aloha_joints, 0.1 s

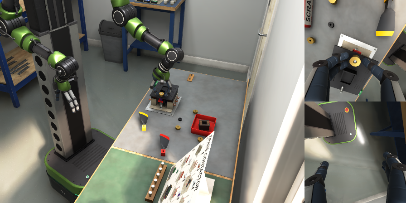R joints -7 -31 106 6 -111 11, 175 -201 888, 4 -1 -100, 100 -5 4, 126, tips 0 -75 146, 12 74 147, -12 74 147. L joints 1 13 61 19 -105 32, 470 199 864, 5 3 -100, -83 -55 -6, 31, tips 0 25 146, 12 -24 147, -12 -23 146. Torso joints 840. Base. Camera 1188 -874 1732, -48 66 -58, 80 60 2
[0.022, 0.220, 1.065, 0.337, -1.830, 0.561, 0.25, 0.000, 0.025, 0.146, 0.012, -0.024, 0.147, -0.012, -0.023, 0.146, -0.122, -0.549, 1.848, 0.103, -1.946, 0.184, 1.00, 0.000, -0.075, 0.146, 0.012, 0.074, 0.147, -0.012, 0.074, 0.147, 0.840, 0.000, 0.000, 0.000]

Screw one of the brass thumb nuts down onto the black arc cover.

[0.081, 0.131, 1.183, 0.589, -1.590, 1.107, 0.25, 0.000, 0.024, 0.145, 0.012, -0.024, 0.146, -0.012, -0.023, 0.146, -0.122, -0.549, 1.848, 0.103, -1.946, 0.184, 1.00, 0.000, -0.075, 0.146, 0.012, 0.074, 0.147, -0.012, 0.074, 0.147, 0.840, 0.000, 0.000, 0.000]
